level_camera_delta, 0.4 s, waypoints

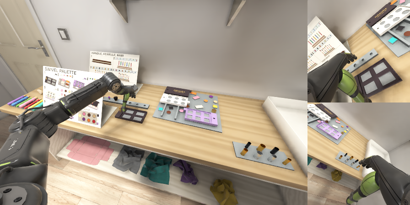R 418 304 126, 0 100 0, 39 0 92, 96, tips 15 -12 123, 21 106 124, 4 106 125, -13 107 122, -28 104 102. L -145 454 580, -1 100 0, -27 0 -96, 96, tips 15 21 118, 21 -116 119, 4 -116 119, -13 -117 116, -28 -113 95. Base. Camera 546, 0 61 79, 100 0 0

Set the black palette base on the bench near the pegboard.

R500500499 L498587496499500500500t500501500i500500500m500500500r500500500l500500500 B500500500
